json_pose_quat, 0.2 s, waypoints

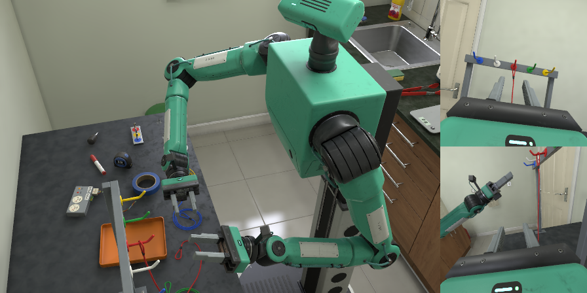R 454 68 311, 2 100 -1, 100 -2 0, 41. L 464 301 441, 91 2 41, 2 -100 1, 40. Base. Camera 560 942 1309, -18 -74 -65, -97 24 -1
{"right": {"position": [0.454, 0.068, 0.311], "rotation": [0.493, -0.506, -0.498, -0.502], "gripper": 0.041}, "left": {"position": [0.464, 0.301, 0.441], "rotation": [0.004, -0.545, -0.009, -0.838], "gripper": 0.040}, "base": [0.000, 0.000, 0.000]}

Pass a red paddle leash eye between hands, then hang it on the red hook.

{"done": true}
